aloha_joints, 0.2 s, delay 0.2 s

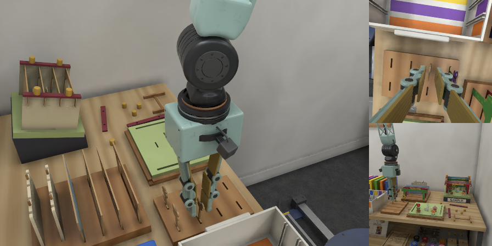R joints 13 51 116 1 13 75, 696 -158 75, 0 0 -100, 100 0 0, 22. Torso joints 237. Base. Camera 921 273 639, -32 -74 -59, -92 40 1
[0.235, 0.887, 2.022, 0.024, 0.230, 1.313, 0.13, 0.237, 0.000, 0.000, 0.000]

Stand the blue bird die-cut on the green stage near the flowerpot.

[0.235, 0.886, 2.023, 0.023, 0.230, 1.313, 0.00, 0.237, 0.000, 0.000, 0.000]
